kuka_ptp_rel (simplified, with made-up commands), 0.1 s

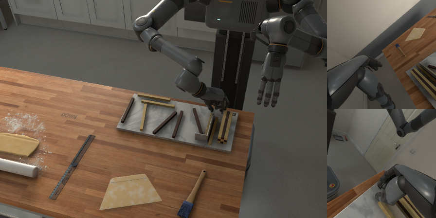R joints 56 45 -57 95 112 -67 -64, 507 -10 959, -7 16 -98, -36 92 17, 19, tips 16 29 124, 25 65 125, 6 65 124, -13 40 66. L joints 52 49 -31 115 47 -98 53, 606 155 1170, 0 0 -100, -100 0 0, 96, tips 17 13 122, 29 -106 123, 6 -107 125, -18 -107 121. Torso joints 718. Base. Camera 1592 79 1979, -69 -20 -69, -27 96 -2

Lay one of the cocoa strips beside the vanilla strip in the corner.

R: PTP_REL {A1 3.43, A2 0.96, A3 -1.97, A4 1.50, A5 -1.80, A6 -1.55, A7 3.11}
L: PTP_REL {A1 0.04, A2 -0.03, A3 -0.04, A4 -0.16, A5 0.00, A6 0.07, A7 -0.06}
